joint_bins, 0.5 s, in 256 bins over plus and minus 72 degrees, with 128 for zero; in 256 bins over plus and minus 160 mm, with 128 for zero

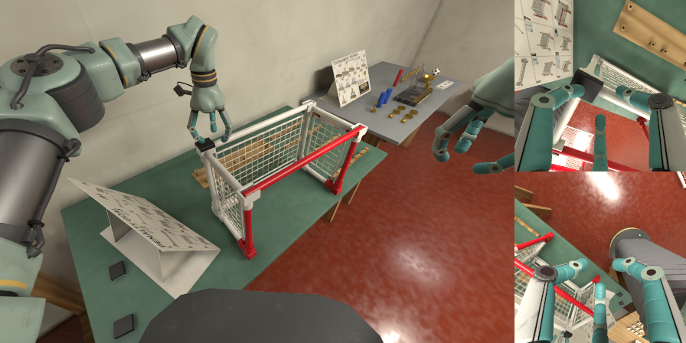R joints 121 59 -89 107 -123 145 27, 404 -331 483, 0 0 -100, -85 52 0, 41, tips 0 -29 147, 25 15 147, -25 14 146. L joints 104 19 -101 59 -113 113 10, 622 160 358, -2 1 -100, 99 15 -2, 54, tips 0 35 146, 31 -17 147, -31 -18 147. Torso joints 406. Base. Head 3 44. Camera 109 2 715, 72 4 -70, 5 -100 0

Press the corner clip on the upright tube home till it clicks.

128 128 128 128 128 128 128 74 128 128 128 128 128 128 128 128 128 128 128 128 128 128 128 128 97 128 128 128 128 128 128 128 128 128 128 128 128 128 128 128
